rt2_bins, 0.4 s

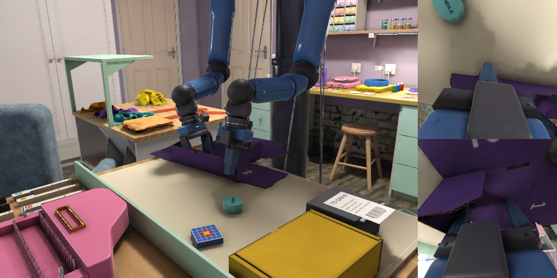R 487 -29 28, 0 32 -95, -100 0 0, 80. L 579 168 59, 25 0 -97, 0 -100 0, 0. Base. Camera 1289 713 423, -72 -63 -29, -65 76 -3

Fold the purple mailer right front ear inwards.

0 128 128 128 128 128 128 39 80 117 123 109 128 124 255 128 128 128
